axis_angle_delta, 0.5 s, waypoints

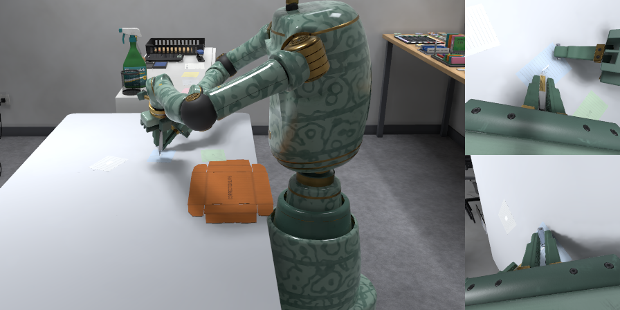R 516 -75 781, 61 40 -69, -48 -51 -71, 10. L 510 4 825, 10 -38 -92, -84 -53 13, 12. Base. Camera 307 1592 1405, -2 -93 -37, -100 2 0

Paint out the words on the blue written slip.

right position: 0.0 0.0 -0.2; rotation: -0.79 0.60 -0.15 0.2; gripper: 0.0
left position: -0.3 -2.0 -0.3; gripper: 0.0
base: 0.0 0.0 0.0
